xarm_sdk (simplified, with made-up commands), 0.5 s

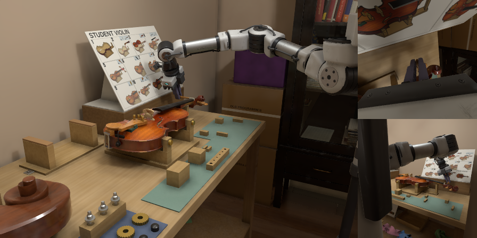R 843 -226 100, -6 -44 -90, -12 -89 44, 8. Base. Camera 362 1058 464, 33 -89 -33, -94 -35 0
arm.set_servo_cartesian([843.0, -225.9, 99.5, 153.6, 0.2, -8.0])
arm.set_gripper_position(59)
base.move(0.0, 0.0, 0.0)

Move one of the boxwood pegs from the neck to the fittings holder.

arm.set_servo_cartesian([761.7, -205.6, 137.5, 155.3, -2.1, -7.1])
arm.set_gripper_position(42)
base.move(0.0, 0.2, 0.0)
